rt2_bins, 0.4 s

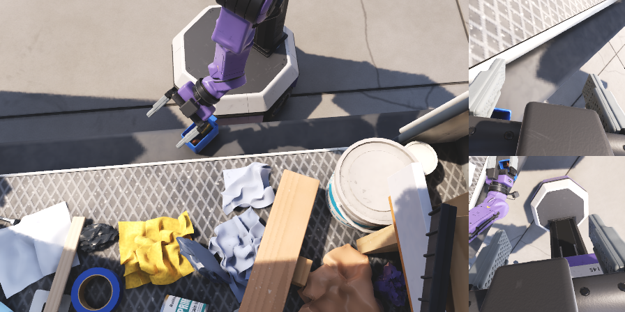R 421 51 639, 0 0 -100, 0 -100 0, 94. L 505 201 158, 78 -29 -55, -6 -92 39, 94. Camera 702 577 1130, -24 -20 -95, -64 76 1

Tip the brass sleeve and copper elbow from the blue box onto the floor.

0 128 128 128 128 128 128 0 91 140 116 161 179 120 0
